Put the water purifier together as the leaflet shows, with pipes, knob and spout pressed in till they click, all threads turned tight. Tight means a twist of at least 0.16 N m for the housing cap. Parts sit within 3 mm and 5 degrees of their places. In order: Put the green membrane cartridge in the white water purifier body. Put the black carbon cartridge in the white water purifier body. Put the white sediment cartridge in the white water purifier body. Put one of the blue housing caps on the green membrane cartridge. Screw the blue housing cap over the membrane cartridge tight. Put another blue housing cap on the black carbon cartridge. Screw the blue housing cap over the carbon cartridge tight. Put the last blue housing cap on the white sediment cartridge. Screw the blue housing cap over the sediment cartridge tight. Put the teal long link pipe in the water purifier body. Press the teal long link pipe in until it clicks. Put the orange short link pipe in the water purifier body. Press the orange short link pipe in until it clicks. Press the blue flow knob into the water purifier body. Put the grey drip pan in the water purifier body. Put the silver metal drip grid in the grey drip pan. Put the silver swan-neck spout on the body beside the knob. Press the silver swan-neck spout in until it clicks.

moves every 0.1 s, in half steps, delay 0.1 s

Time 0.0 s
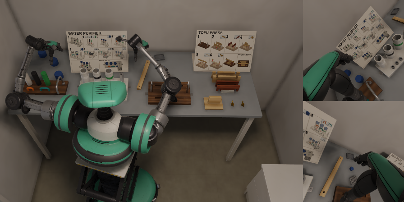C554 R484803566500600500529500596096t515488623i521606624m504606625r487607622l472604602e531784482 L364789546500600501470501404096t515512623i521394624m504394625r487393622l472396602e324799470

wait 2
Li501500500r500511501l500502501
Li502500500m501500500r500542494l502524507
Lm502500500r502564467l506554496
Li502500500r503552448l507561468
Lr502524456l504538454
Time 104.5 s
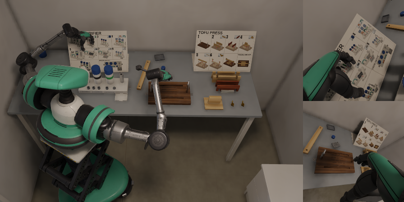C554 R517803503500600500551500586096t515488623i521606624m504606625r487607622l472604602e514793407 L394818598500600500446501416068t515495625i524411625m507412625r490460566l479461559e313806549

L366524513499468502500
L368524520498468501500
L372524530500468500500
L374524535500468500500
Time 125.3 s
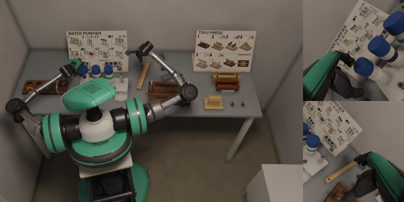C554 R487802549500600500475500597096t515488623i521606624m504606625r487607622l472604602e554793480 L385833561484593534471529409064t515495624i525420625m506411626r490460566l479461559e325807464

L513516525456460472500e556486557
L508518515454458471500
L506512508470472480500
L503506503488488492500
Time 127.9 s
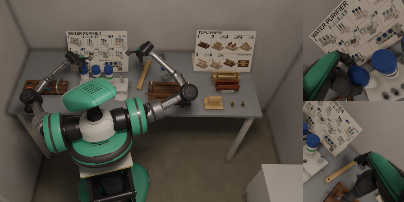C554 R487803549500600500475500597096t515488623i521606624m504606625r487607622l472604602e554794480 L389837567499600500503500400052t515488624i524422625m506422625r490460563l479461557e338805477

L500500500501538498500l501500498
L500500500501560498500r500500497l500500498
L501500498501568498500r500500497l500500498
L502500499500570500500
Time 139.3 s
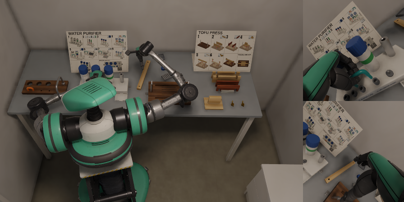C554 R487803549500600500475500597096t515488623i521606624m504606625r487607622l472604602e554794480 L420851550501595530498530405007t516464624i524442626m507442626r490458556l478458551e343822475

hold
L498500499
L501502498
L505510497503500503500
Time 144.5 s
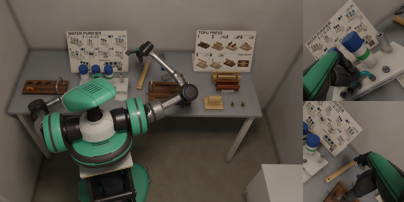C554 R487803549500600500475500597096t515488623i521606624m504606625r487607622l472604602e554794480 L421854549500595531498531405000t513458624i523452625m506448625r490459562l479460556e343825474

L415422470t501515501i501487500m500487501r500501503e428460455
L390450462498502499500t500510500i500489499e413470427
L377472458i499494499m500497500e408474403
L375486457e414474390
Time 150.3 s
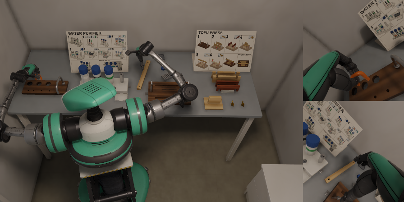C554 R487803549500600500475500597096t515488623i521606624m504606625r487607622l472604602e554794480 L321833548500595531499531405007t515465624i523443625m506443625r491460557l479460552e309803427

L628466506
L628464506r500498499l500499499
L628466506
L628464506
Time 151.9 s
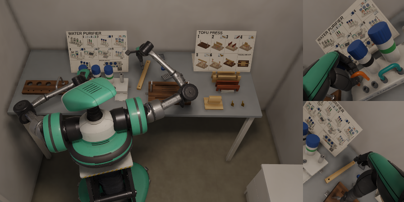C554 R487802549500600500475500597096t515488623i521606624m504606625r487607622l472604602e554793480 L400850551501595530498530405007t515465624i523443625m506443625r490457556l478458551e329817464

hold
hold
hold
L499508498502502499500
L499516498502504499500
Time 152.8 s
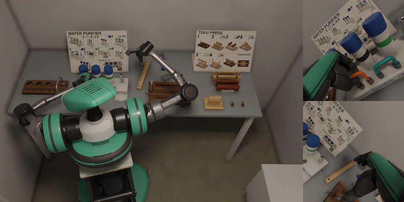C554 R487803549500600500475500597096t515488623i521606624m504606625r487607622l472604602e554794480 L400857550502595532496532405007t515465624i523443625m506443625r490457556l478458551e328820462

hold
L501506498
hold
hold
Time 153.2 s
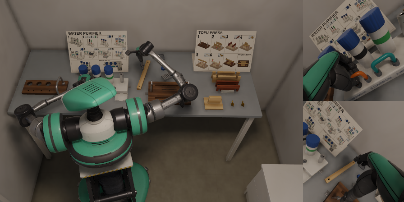C554 R487803549500600500475500597096t515488623i521606624m504606625r487607622l472604602e554794480 L400860550502595532496532405007t515465624i523443625m506443625r490457556l478458551e328822462

hold
L500500500t500493498i500504499m500503499
L500502500t500501500i500501500m500501500
Li500499500m500499500
L500500500t500501500i499498500m500498500
Lt500502500i500497500m500498500
L500496500t500503500i500497500m500497500
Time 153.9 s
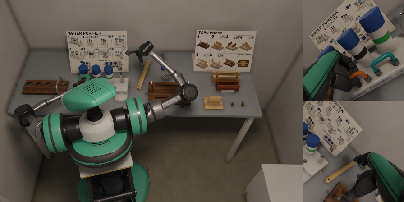C554 R487803549500600500475500597096t515488623i521606624m504606625r487607622l472604602e554794480 L400860550502595532496532405011t515467624i523441626m506441626r490457556l478458551e328822462

L501482498499498502500
L500470494498494501500t500501500i500498500m500497500r500501502l500501501
L502474494r500502506l501502505
Lr500502505l500502504
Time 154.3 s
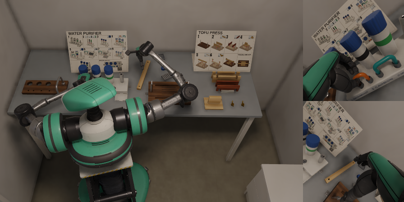C554 R487803549500600500475500597096t515488623i521606624m504606625r487607622l472604602e554794480 L400856550501595531498531405016t515469624i523438625m506438626r490458557l478459551e328821462

Ll501501506
Lr500502503
Lr500502503l501500504
Lt500495500i501505500m500506500r500500504
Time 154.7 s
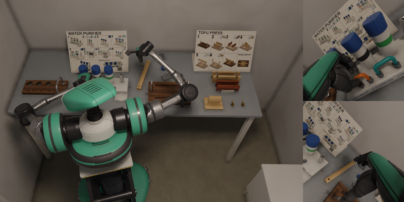C554 R487803549500600500475500597096t515488623i521606624m504606625r487607622l472604602e554794480 L400856550501595531499531405017t515469624i523437626m506437626r490460562l479461558e329820463

L500500500r500499503
Li500506500m500506500
Lt500496500i500506500m500506500
Lt500496500i500506500m500506500
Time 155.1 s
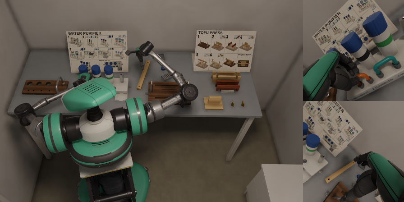C554 R487803549500600500475500597096t515488623i521606624m504606625r487607622l472604602e554794480 L400856550501595531499531405006t515464624i524443626m506443626r490460566l479461559e329820463

Lt500496500i500506499m500505499
Lt500496500
Lt500496500i500502500
Lt501493497i499504499m500504498r500500499
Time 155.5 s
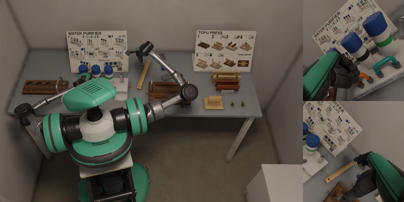C554 R487803549500600500475500597096t515488623i521606624m504606625r487607622l472604602e554794480 L400856550501595531499531405000t515460625i524449625m506449625r490460566l479461559e329820463

Lt502481492i497510496m499510495r500500497l500500498
L500500500t502478490i496512495m499511494
Lt501487495i498506497m499506497r500500497l501500497
L500502500t500497499i499502499m499501500r500500497
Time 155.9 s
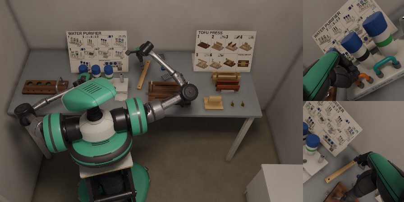C554 R487803549500600500475500597096t515488623i521606624m504606625r487607622l472604602e554794480 L400856550501595531499531405000t516457623i523451625m508451624r490460563l479460558e329820463

Lt500499499i500501499m498500500r500500497l501499498
L499504498i500501500m499500500r500500497l500500498
L499510498r500499498l500500498
L499514498l500500499
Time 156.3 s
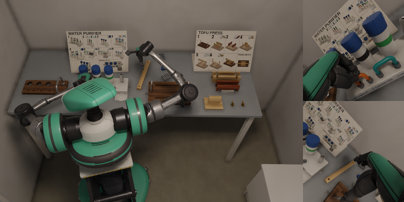C554 R487803549500600500475500597096t515488623i521606624m504606625r487607622l472604602e554794480 L400856550501595531499531405000t515458623i524449625m506451624r490460560l479460555e329821463

L499518498r499499500
L499522498e500500500
L499526498i499502499l500500501
L499526498r500499501
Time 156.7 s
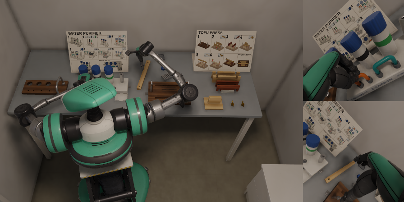C554 R487803549500600500475500597096t515488623i521606624m504606625r487607622l472604602e554794480 L400857549501595532498532405000t515458623i524450626m506451623r490459560l479460554e328821463

L499526498t501485495i498508497m500506499
Lt503474488i496514494m499512495r500499500l500500499
Lt504469484i495516492m499515493r500499498l500499498
Lt503474487i495514493m498514494r500499497
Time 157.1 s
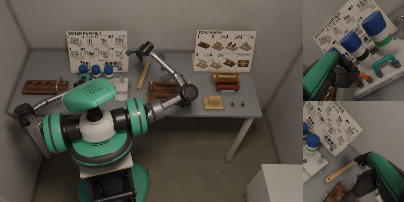C554 R487803549500600500475500597096t515488623i521606624m504606625r487607622l472604602e554794480 L400857549500594533498533406000t516455623i525451625m507450623r490458560l478460554e328820463

L499520498t503478489i495511495m498512495r500500498
L497494497t502489495i498503498m500504498r500501501l501501501
L499460498496500501500t501511500i502488501m501487501r500500503l500500502
L500414500498506506500t500526502i502477501m500477502r500501504l501502504
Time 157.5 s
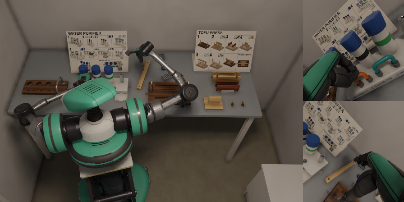C554 R487803549500600500475500597096t515488623i521606624m504606625r487607622l472604602e554794480 L400856549501595531498531405000t515455623i523448626m507450624r490459559l478460554e328820463

L502382501497514510500t499527502i501481500m501479501l501502504e493440517
L498372499496518511500i500485499m499485501r500500502e493430515
L491372503496520513500r500500502l500500502e496430513
L477376508495522515500r500500502e496434507
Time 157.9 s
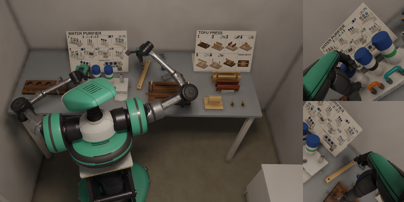C554 R487802549500600500475500597096t515488623i521606624m504606625r487607622l472604602e554794480 L400833549497595530488529405039t515480624i524427625m507426625r490459563l479462558e327810465

L460384515495524517500r500500502l500500501e492440500
L431410527495522515500r500500502l500500501e487456488
L409448537496520513500e482476478
L400498540496520513500r500501501e478496470
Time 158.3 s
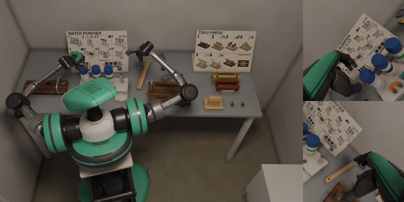C554 R487803549500600500475500597096t515488623i521606624m504606625r487607622l472604602e554794480 L389813553491596528471524407043t515482624i524425625m506425625r490459565l479461559e326799465

L407532536498520514500
L440536524499514510500
hold
hold
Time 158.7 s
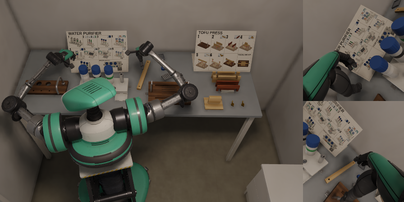C554 R487803549500600500475500597096t515488623i521606624m504606625r487607622l472604602e554793479 L374817560486595528459520411043t515482624i524425625m506425625r490460566l478461559e322799460

hold
hold
B500498498
B501492494
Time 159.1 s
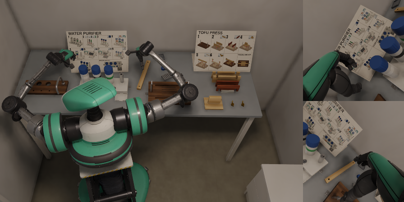C554 R487803549500600500475500597096t515488623i521606624m504606625r487607622l472604602e554793479 L374816560486595528459520411043t515482624i524425625m506425625r490460566l478461559e322799460

B502483486
B503472478
B503463470
B503455465
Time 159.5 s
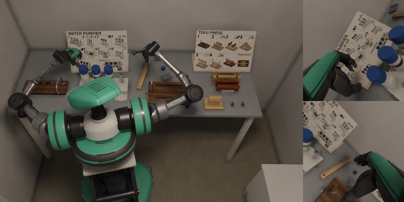C554 R500802550501600500479500598096t515488623i521606624m504606625r487607622l472604602e562793478 L387817565488595529455520413043t515482624i524425625m506425625r490460566l478461559e329799466

B503448458
B504441453
B504437449
B504434447
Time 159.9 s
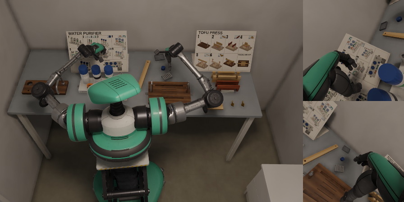C554 R536802548500600500491500600096t515488623i521606624m504606625r487607622l472604602e587793469 L426817576491595530445520419043t515482624i524425625m506425625r490460566l478461559e355799484

B504431445
B505430445
B504432446
B504435448
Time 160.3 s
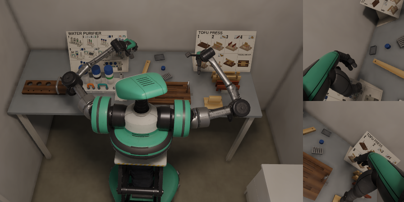C554 R582803539500600500506500600096t515488623i521606624m504606625r487607622l472604602e619793454 L477817584495595531433520428043t515482624i524425625m506425625r490460566l478461559e392799504

B504439451
B504444455
B503451460
B503458466
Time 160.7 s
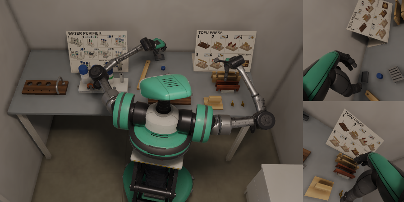C554 R620803526500600500519500598096t515488623i521606624m504606625r487607622l472604602e646793436 L522817584499595531424520438043t515482624i524425625m506425625r490460566l478461559e428799517

B503467474
B502476481
B501487489
hold
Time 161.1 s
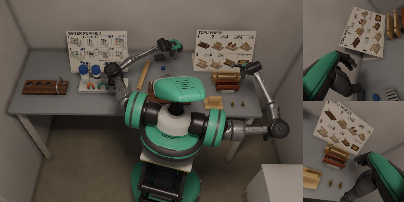C554 R639803517500600500526500597096t515488623i521606624m504606625r487607622l472604602e660793424 L545817582501595531420520443043t515482624i524425625m506425625r490460566l478461559e449799521

hold
hold
hold
hold
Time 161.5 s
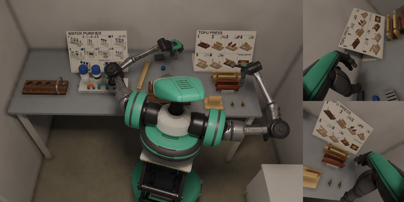C554 R638802517500600500526500596096t515488623i521606624m504606625r487607622l472604602e661793423 L545817582502595531420520443043t515482624i524425625m506425625r490460566l478461559e451799522

hold
hold
hold
L475522528501508504500
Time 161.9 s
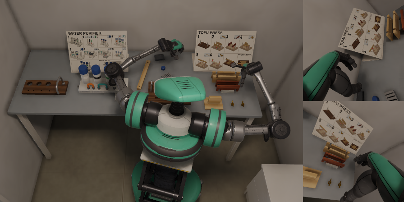C554 R638803516500600500526500596096t515488623i521606624m504606625r487607622l472604602e661793423 L545817582502595531420520443043t515482624i524425625m506425625r490460566l478461559e451799522

L454548555503516511500
L441570570504520514500
L447576565504520514500
L453584557504520514500
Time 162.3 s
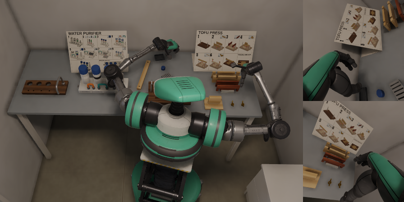C554 R638803516500600500526500596096t515488623i521606624m504606625r487607622l472604602e661793423 L537826592498594533413515452043t515482624i524425625m506425625r490460566l479461559e449802521

L460592548504522514500
L470602537504522514500e504526499
L477606528504520514500
L484610518506520514500
